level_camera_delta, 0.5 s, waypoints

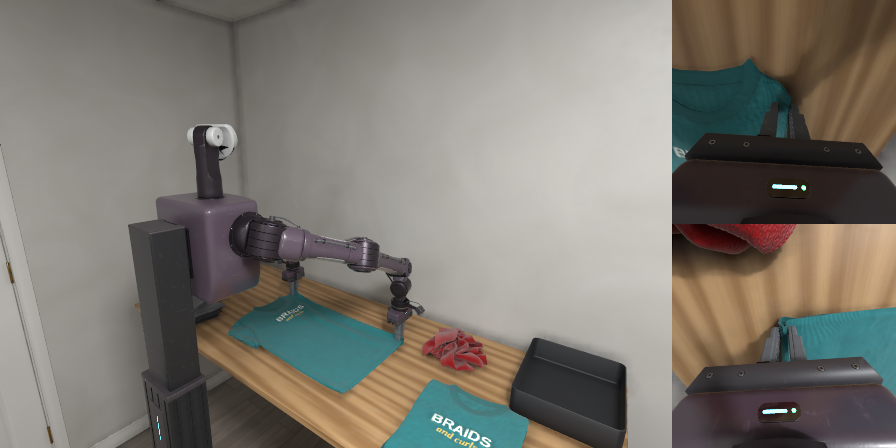R 241 747 1203, 1 100 1, -66 1 -75, 13. L -214 748 1610, 1 100 1, 66 -1 75, 16. Base. Camera 779, 0 24 97, 100 0 0

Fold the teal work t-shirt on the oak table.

R508465512512500490527 L508463510512500490524 B500500500
